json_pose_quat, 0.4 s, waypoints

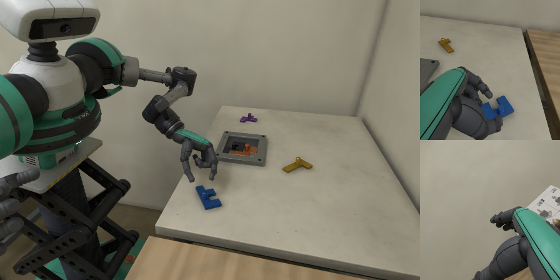R 383 -406 295, 73 67 16, 57 -72 40, 96, tips 15 -12 123, 21 106 124, 4 106 125, -13 107 122, -28 104 102. L 483 -35 62, 26 -60 -76, -92 -40 0, 21, tips 15 -22 124, 15 -72 125, 7 -43 74, -10 -40 66, -22 -39 60. Base. Camera 640 -580 475, -21 85 -48, 97 24 0
{"right": {"position": [0.383, -0.406, 0.295], "rotation": [0.123, -0.543, -0.357, -0.751], "gripper": 0.096, "thumb": [0.015, -0.012, 0.123], "index": [0.021, 0.106, 0.124], "middle": [0.004, 0.106, 0.125], "ring": [-0.013, 0.107, 0.122], "little": [-0.028, 0.104, 0.102]}, "left": {"position": [0.483, -0.035, 0.062], "rotation": [0.190, 0.783, -0.515, 0.291], "gripper": 0.021, "thumb": [0.015, -0.022, 0.124], "index": [0.015, -0.072, 0.125], "middle": [0.007, -0.043, 0.074], "ring": [-0.010, -0.040, 0.066], "little": [-0.022, -0.039, 0.060]}, "base": [0.000, 0.000, 0.000]}

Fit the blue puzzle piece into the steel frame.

{"left": {"position": [0.496, -0.048, 0.044], "rotation": [0.189, 0.786, -0.512, 0.292], "gripper": 0.013, "thumb": [0.015, -0.027, 0.124], "index": [0.015, -0.066, 0.125], "little": [-0.021, -0.040, 0.060]}}
